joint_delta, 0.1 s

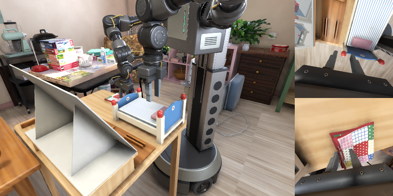R joints 84 -2 -123 95 -69 -13 -23, 447 -78 26, 10 -17 -98, 51 -84 20, 34. L joints 112 52 -119 130 -73 4 106, 408 339 220, 0 0 -100, -86 -52 0, 40. Torso joints 722. Base. Camera 610 848 491, -29 -84 -46, -94 34 -3

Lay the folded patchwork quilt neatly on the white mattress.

R502505504508520507497502 L496500499499502496499500 T503 B500500500
